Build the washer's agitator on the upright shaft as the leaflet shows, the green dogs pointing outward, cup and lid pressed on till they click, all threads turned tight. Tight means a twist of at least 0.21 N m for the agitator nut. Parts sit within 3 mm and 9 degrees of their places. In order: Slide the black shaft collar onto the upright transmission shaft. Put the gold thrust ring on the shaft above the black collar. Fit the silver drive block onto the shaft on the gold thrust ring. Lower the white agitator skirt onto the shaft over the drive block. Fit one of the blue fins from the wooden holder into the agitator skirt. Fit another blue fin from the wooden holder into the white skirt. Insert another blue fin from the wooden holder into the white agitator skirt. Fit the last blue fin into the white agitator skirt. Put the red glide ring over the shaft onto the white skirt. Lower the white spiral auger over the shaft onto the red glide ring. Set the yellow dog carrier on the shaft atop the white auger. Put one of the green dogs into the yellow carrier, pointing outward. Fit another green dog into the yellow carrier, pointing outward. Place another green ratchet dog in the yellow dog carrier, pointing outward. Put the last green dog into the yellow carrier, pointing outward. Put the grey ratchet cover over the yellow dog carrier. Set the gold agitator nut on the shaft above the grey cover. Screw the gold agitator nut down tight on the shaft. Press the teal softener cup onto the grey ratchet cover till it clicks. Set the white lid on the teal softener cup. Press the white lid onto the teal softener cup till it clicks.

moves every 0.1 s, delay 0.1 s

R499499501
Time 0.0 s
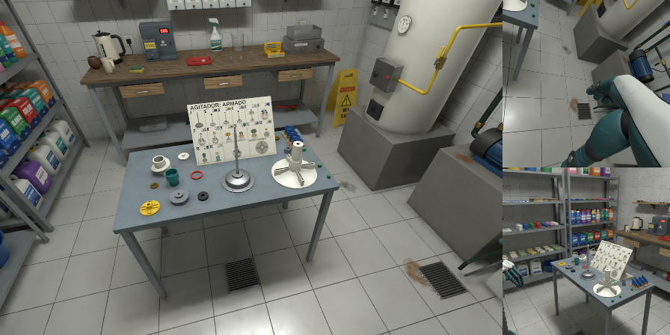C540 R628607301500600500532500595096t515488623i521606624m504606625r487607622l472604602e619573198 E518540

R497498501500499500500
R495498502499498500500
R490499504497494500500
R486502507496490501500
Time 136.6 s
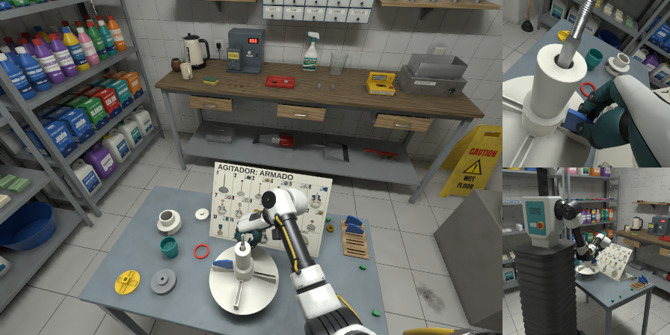C541 R497668346492598481403496525000t515539624i524553625m506554625r490543556l478542551e538627274 E482542

hold
hold
R499497499
R499494499
R499492499
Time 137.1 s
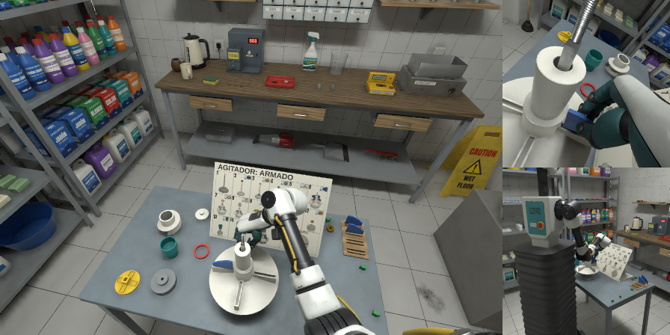C541 R497667345492598481403497525000t515539624i524553625m506554625r490543556l478542551e537627273 E482542

R500492499501500501500
R503494499503500509500
R507496498504501519500
R510497497505501525500
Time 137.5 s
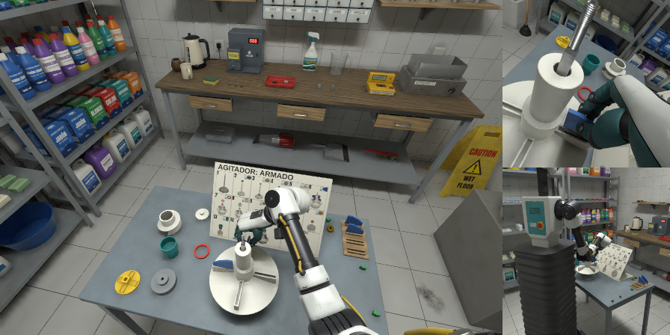C541 R497665346485597483404490525000t515539624i524553625m506554625r490543556l478542551e540627273 E482542

R510496497506502525500
R506497498504501517500
R502498498502501508500
hold
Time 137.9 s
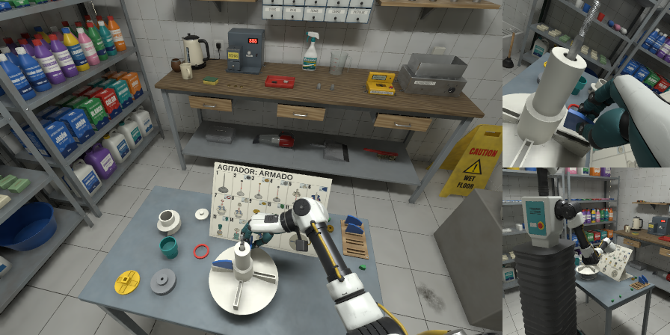C541 R499664345459591490411463525000t515539624i524553625m506554625r490543556l478542551e555626269 E482542

hold
hold
hold
R500499500
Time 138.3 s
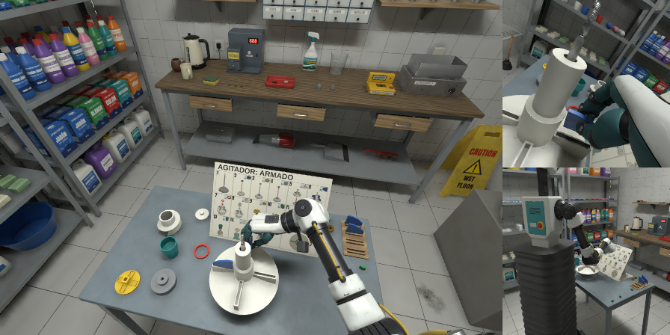C541 R499664345459590490411462525000t515539624i524553625m506554625r490543556l478542551e557626269 E482542

R501499500
hold
hold
hold
R499502500
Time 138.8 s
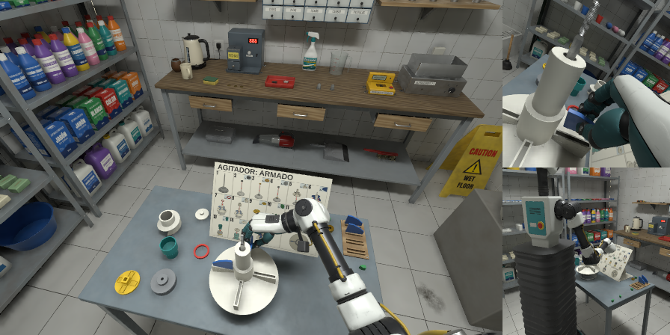C541 R499664345459590490411462525000t515539624i524553625m506554625r490543556l478542551e557626269 E482542

R500505500500499500500
R500507501
R500507500499499499500
R501505500499499499500t505539477i494476487
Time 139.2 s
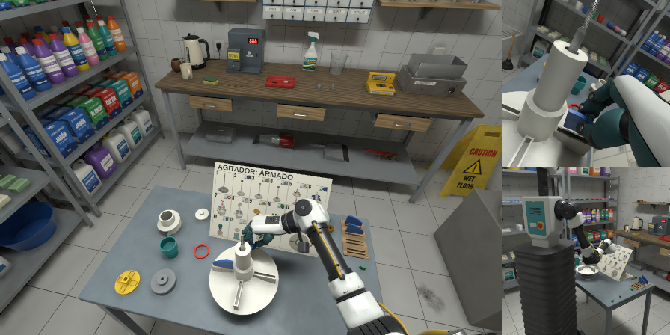C541 R499666346459590490411462525000t515539624i524553625m506554625r490543556l478542551e556626270 E482542

R502503499
R503500498
R502500498500500498500
R497499499498500491500
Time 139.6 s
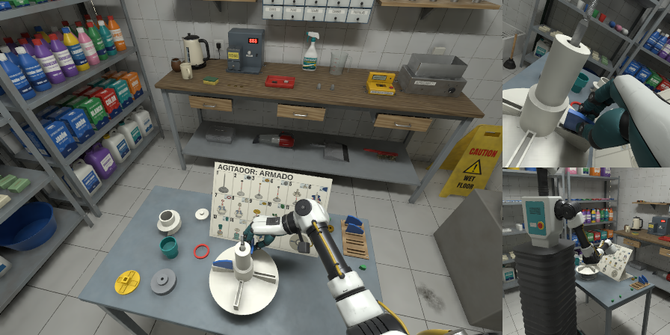C541 R501668345459591488410463524000t515539624i524553625m506554625r490543556l478542551e556626270 E482542

R490498501496500482500
R485498502495500476500
R485499502495500475500
R490499501496500482500
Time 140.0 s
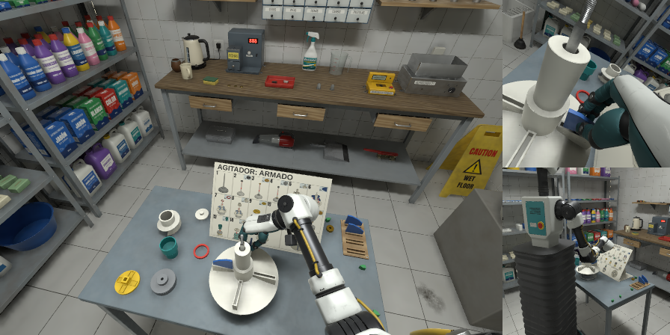C541 R498668346481597483404485526000t515539624i524553625m506554625r490543556l478542551e547627272 E482542

hold
hold
hold
hold
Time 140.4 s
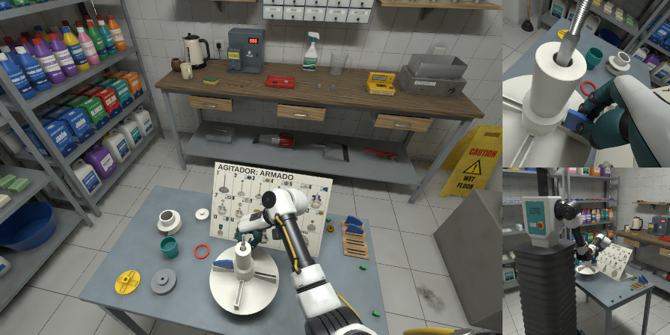C541 R497669346492598481403497526000t515539624i524553625m506554625r490543556l478542551e538626274 E482542

R499499499498502501500
R499500499495503502500
R499501499494500502500
R498501499494496501500
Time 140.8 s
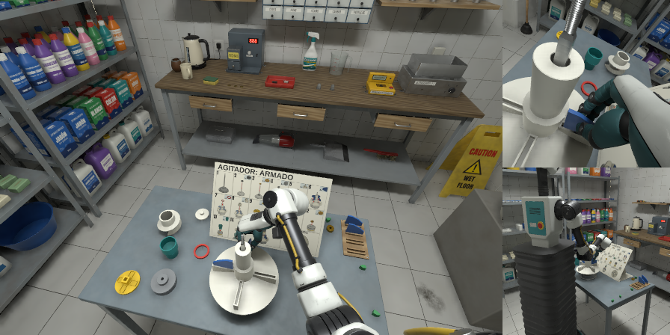C541 R497669346490597477404496528000t515539624i524553625m506554625r490543556l478542551e538626275 E482542

R499500499495498501500
R500500500495502501500
R501502501495503501500
R501503501495501501500
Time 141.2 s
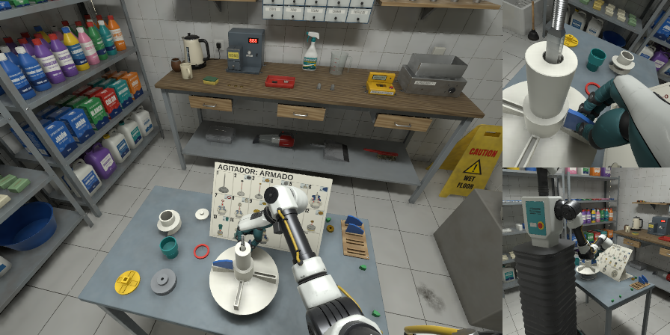C541 R497669346488595470404497527000t514539624i524553625m506554625r490543556l478542551e539625278 E482542

R500504501
R500503500
hold
hold
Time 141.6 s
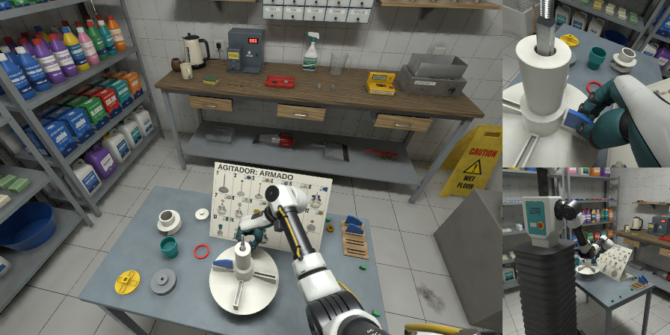C541 R497671346488593467404497528000t514539624i524553625m506554625r490543556l478542551e539624280 E482542

R499499499
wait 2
Rt502521491i497487494m499490495
Rt500501500i500499500m500499500
Rt500498500i500502500m500502500
Rt500497500i500504500m500504500
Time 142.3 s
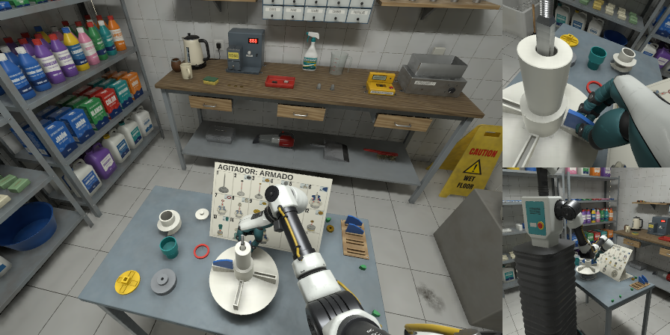C541 R497671346488594467404497528002t514537624i524554626m506555626r490543556l478542551e539624280 E482542

Rt500494500i501509500m500507500r500499502l500499501
Rt500494500i500508500m500507500r500500504l501497503
Rt500497500i500504500m500504500r500499505l501498506
Rr500497505l501498505
